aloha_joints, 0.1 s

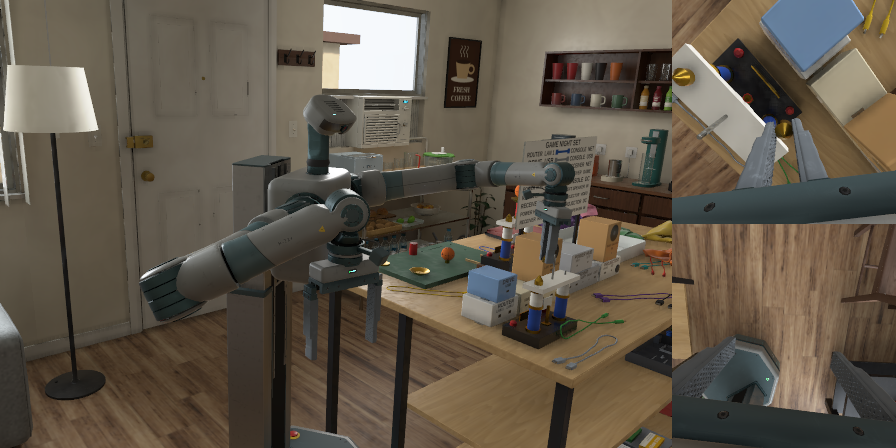R joints 111 104 -83 131 104 -114 68, 285 -545 233, 0 -1 -100, -63 -78 0, 128. L joints 98 35 -88 75 -85 98 65, 709 261 215, -1 0 -100, -41 91 0, 22. Torso joints 656. Base. Camera 535 -1494 712, -26 93 -24, 96 28 3
[1.714, 0.608, -1.535, 1.317, -1.475, 1.718, 1.138, 0.17, 1.941, 1.818, -1.449, 2.278, 1.820, -1.991, 1.187, 1.00, 0.656, 0.000, 0.000, 0.000]

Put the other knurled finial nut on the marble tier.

[1.719, 0.498, -1.545, 1.142, -1.497, 1.712, 1.196, 0.10, 1.942, 1.818, -1.448, 2.279, 1.822, -1.991, 1.189, 1.00, 0.656, 0.000, 0.000, 0.000]
